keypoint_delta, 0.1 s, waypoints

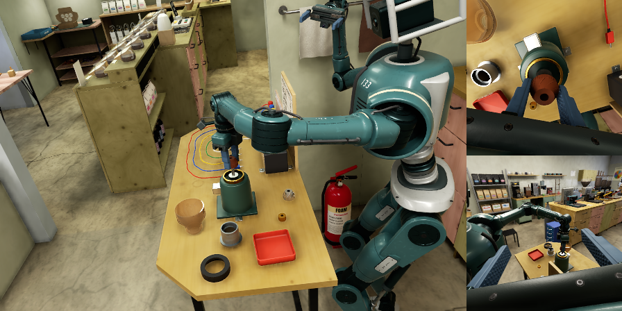R 266 278 1321, -53 7 -85, -84 -21 50, 110. L -81 614 998, 0 100 0, 53 0 85, 40. Base. Camera 798, -6 51 86, 99 12 0

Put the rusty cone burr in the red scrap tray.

R500500500 L500497500473500499527500500 B500500500
